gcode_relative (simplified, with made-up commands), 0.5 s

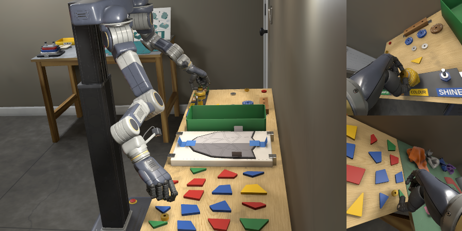R 299 -718 73, 0 0 -100, 81 -58 0, 24, tips 16 20 106, 17 74 108, 6 44 74, -10 40 66, -22 39 60. L 343 233 89, 0 0 -100, -95 -32 0, 9, tips 17 -29 105, 18 -62 107, 6 -43 72, -10 -41 64, -21 -39 58. Base. Camera 537 -1764 775, -16 91 -38, 99 14 -8

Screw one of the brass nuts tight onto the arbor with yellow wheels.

T1 G91 G1 X-0.9 Y-0.3 Z0.1 A0.0 B0.0 C0.0 S24.2
T2 G91 G1 X4.9 Y0.9 Z-0.6 A0.0 B0.0 C0.0 S0.0
T2 M100 (thumb) 0.3 -2.6 -0.8
T2 M100 (index) 0.2 2.4 -0.5
T2 M100 (middle) 0.1 -0.1 -5.5
T2 M100 (ring) 0.1 0.1 -4.0
T2 M100 (little) -0.1 -0.5 -2.6
M100 (base) -0.3 0.0 0.0
